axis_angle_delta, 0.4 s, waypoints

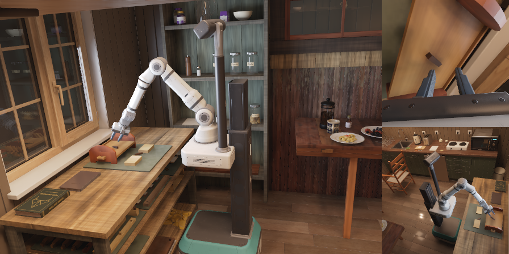R 677 52 132, 61 -9 -78, 69 55 47, 37. Base. Camera -472 1819 839, 31 -90 -31, -95 -31 -7

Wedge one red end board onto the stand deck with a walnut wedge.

position: -0.2 0.0 -0.8; rotation: -0.91 0.00 0.42 25.6
base: 0.0 0.0 0.0
